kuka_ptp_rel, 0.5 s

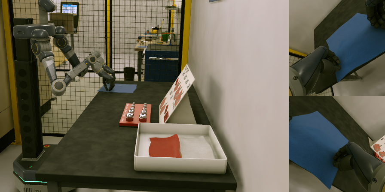R joints 34 38 -63 105 15 -88 34, 512 -121 15, 1 0 -100, 100 5 1, 3, tips 15 38 124, 21 56 125, 4 56 125, -13 57 121, -27 59 110. L joints 29 36 -63 107 11 -90 38, 492 80 16, 1 0 -100, -100 9 -1, 4, tips 15 -38 124, 21 -56 125, 4 -58 126, -12 -57 122, -27 -59 109. Torso joints 538. Base. Camera 816 -2194 554, -2 96 -27, 100 3 2

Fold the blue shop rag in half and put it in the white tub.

R: PTP_REL {A1 1.26, A2 -1.71, A3 -1.05, A4 2.35, A5 -1.13, A6 -0.97, A7 -0.06}
R: GRIP(4.2)
L: PTP_REL {A1 2.58, A2 -2.37, A3 -2.93, A4 4.10, A5 -1.67, A6 -1.72, A7 0.55}
L: GRIP(3.5)
L: SET_thumb({thumb_x 1.1, thumb_y -0.1, thumb_z -0.3})
L: SET_middle({middle_x -0.8, middle_y 1.2, middle_z -1.0})
